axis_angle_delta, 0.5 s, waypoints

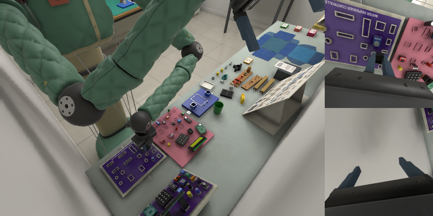R 864 149 1492, 78 -27 -57, -58 5 -81, 110. L 566 -16 852, -1 0 -100, -9 100 0, 19. Camera 982 -191 1649, -53 37 -76, 63 78 -6

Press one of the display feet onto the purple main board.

right position: -0.1 0.1 0.0; rotation: -0.67 -0.70 0.26 0.1
left position: 5.1 -12.0 -0.3; rotation: -0.01 -0.61 -0.80 0.5; gripper: 0.0
